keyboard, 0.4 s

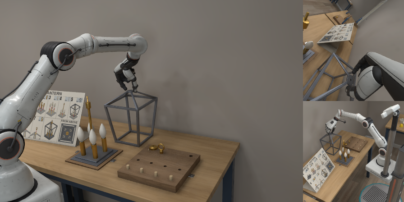R -140 415 1512, 20 94 26, -76 -2 65, 30, tips 21 30 176, 22 102 178, 9 61 106, -14 57 94, -30 55 84. Base. Camera 680, -2 31 95, 100 6 0

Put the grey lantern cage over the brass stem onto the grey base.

> a1 f5 s1 x9 thumb 0 6 0 index -1 -6 0
